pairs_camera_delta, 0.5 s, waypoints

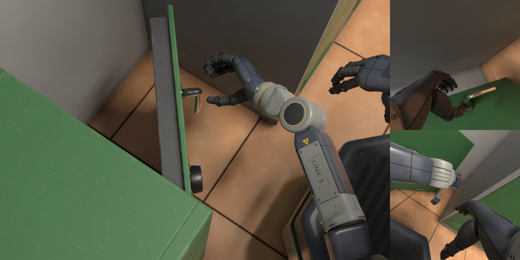R 323 -53 881, 0 37 93, -83 -52 20, 96, tips 15 -12 123, 21 106 124, 4 106 125, -13 107 122, -28 104 102. L 40 -95 983, -84 13 53, -8 93 -36, 46, tips 15 -16 124, 21 -77 125, 4 -77 126, -12 -78 122, -27 -80 109. Camera 1187, 0 -36 -93

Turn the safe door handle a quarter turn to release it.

R: position x=+0 y=+17 z=+45 rotation rx=+0.1 ry=+0.0 rz=+0.0 | L: position x=+0 y=+18 z=+44 rotation rx=+0.1 ry=+0.1 rz=-0.1 grip=+1 thumb thumb_x=+0 thumb_y=+0 thumb_z=+0 index index_x=+0 index_y=+0 index_z=+0 middle middle_x=+0 middle_y=+0 middle_z=+0 ring ring_x=+0 ring_y=+0 ring_z=+0
